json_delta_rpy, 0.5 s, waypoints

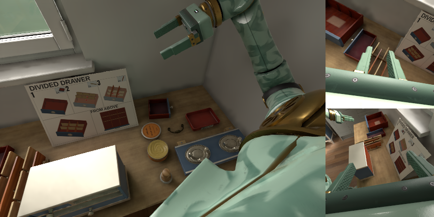R 414 -322 484, 48 76 -45, 85 -53 1, 110. L 543 271 342, 82 -7 -56, -9 -100 -1, 32. Base. Head -42 48. Camera 112 -53 667, 50 -45 -74, -67 -74 0

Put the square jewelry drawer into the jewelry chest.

{"right": {"position": {"x": 54.7, "y": -18.9, "z": -69.1}, "rotation": {"roll": -8.0, "pitch": 4.9, "yaw": -3.4}, "grip": 0.35}, "head": {"pan": 0.1, "tilt": 0.0}}
